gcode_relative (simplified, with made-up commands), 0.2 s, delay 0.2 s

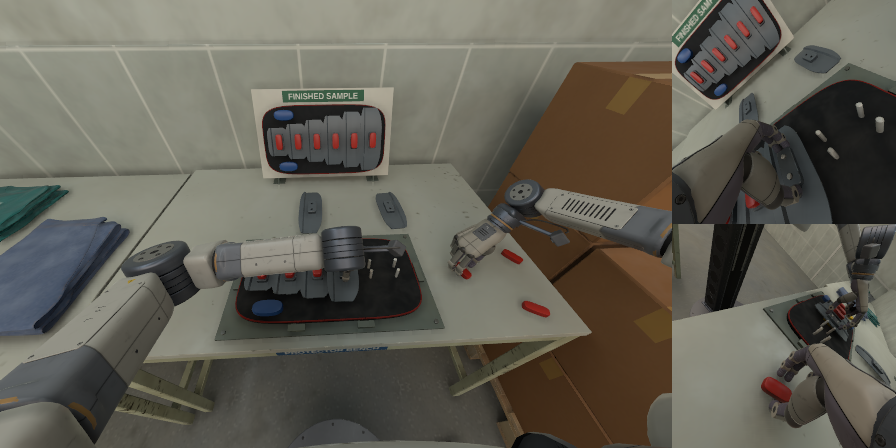R 470 -386 22, 0 0 -100, -30 95 0, 36, tips 15 21 125, 24 72 125, 6 72 126, -10 40 66, -22 39 60. L 478 -52 51, 0 0 -100, -100 2 0, 55, tips 15 -10 124, 24 -80 125, 6 -80 125, -11 -43 56, -22 -42 51. Base. Head -4 44. Camera 132 -6 538, 72 -5 -69, -7 -100 0

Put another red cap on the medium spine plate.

T1 G91 G1 X0.2 Y0.0 Z-1.3 A0.0 B0.0 C0.0 S17.4
T1 M100 (thumb) 0.1 3.4 0.1
T1 M100 (index) 0.0 -4.3 0.0
T1 M100 (middle) 0.0 -5.2 0.1
T2 G91 G1 X0.3 Y1.8 Z16.3 A0.0 B0.4 C-1.7 S60.8
T2 M100 (thumb) 0.0 3.8 0.0
T2 M100 (index) 0.1 -2.7 -0.1
T2 M100 (middle) 0.0 -2.6 0.0
